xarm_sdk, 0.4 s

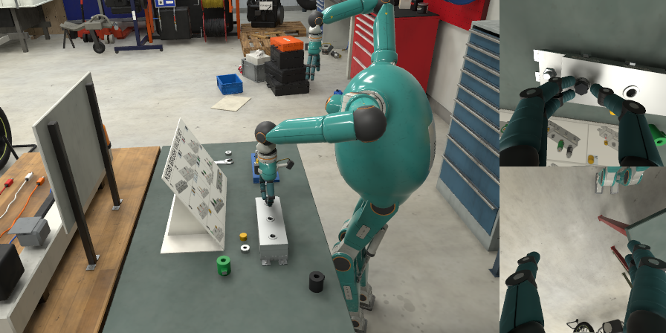R 324 -298 257, 0 0 -100, 0 100 0, 126, tips 0 -75 146, 12 74 147, -12 74 147. L 252 509 81, 0 -2 -100, -52 86 -2, 22, tips 0 20 145, 12 -19 146, -12 -19 146. Base. Camera -147 1553 830, 35 -80 -49, -92 -38 -4
right.set_servo_cartesian([323.7, -298.0, 257.5, 180.0, 0.0, 179.9])
right.set_gripper_position(850)
right.move_thumb(0.0, -74.9, 145.6)
right.move_index(11.5, 73.6, 146.7)
right.move_middle(-11.5, 73.6, 146.7)
left.set_servo_cartesian([251.8, 509.3, 81.2, -178.8, -0.8, -148.9])
left.set_gripper_position(145)
left.move_thumb(0.0, 20.0, 145.4)
left.move_index(11.5, -18.8, 146.1)
left.move_middle(-11.5, -18.6, 146.1)
base.move(0.0, 0.0, 0.0)

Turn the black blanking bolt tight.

left.set_servo_cartesian([251.8, 509.5, 81.4, -178.8, -0.7, -148.7])
left.set_gripper_position(90)
left.move_thumb(0.0, 15.0, 145.4)
left.move_index(11.5, -14.8, 146.1)
left.move_middle(-11.5, -14.6, 146.1)
base.move(-0.1, 0.1, 0.0)
